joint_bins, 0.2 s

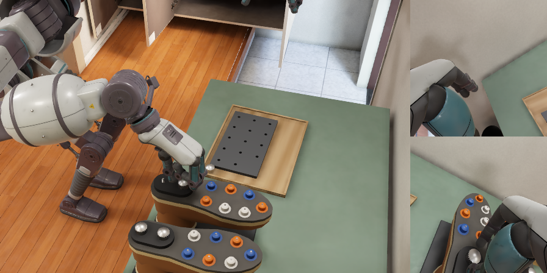R joints 153 90 -101 105 76 -72 29, 675 -617 201, 0 -1 -100, 98 -22 0, 16, tips 21 32 153, 23 84 155, 9 54 92. L joints 142 27 -75 100 72 -97 70, 760 -24 346, 0 0 -100, -100 0 0, 119, tips 22 14 152, 30 -130 154, 6 -130 154. Torso joints 268. Base. Camera 921 -1332 1052, -19 70 -69, 97 26 0

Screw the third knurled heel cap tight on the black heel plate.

122 126 133 110 174 138 45 35 128 128 128 128 128 128 128 129 129 128 128 128 128 128 128 128 255 128 128 128 128 128 128 128 128 128 128 128 128 128
